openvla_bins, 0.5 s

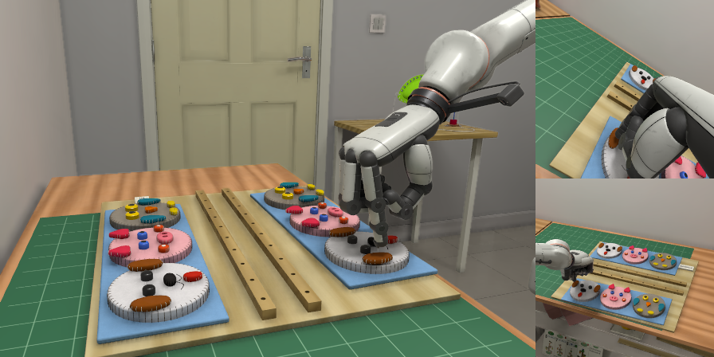R 164 80 658, -5 99 11, -94 0 -35, 0, tips 30 63 114, 24 69 177, 9 62 105, -14 57 94, -32 55 85. Base. Camera 321, 1 -96 -26

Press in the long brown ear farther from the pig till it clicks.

130 146 134 128 130 128 0 128 128 128 128 128 128 128 128 128 128 128 128 128 128 128 128 128 128
